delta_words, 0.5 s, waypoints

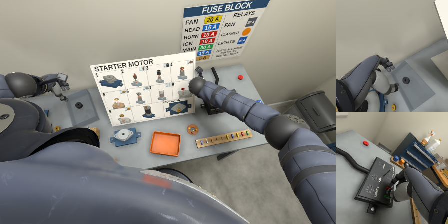R 246 658 379, 14 99 3, 99 -14 4, 2, tips 14 34 124, 16 60 126, 7 43 72, -10 40 65, -21 40 57. L -440 549 369, 0 100 0, 32 0 -95, 44, tips 15 -17 124, 23 -77 125, 6 -76 125, -10 -40 66, -21 -39 60. Base. Head 23 63. Camera 709, 0 89 45, 100 0 0

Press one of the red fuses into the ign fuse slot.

R left 3 up 1 away 1 close 1t501499500i500501499m500501502r500500501l500499502 L up 1 tipaway 0 open 1t500500500m500501500r500500500l501500500 B500500500 E500500
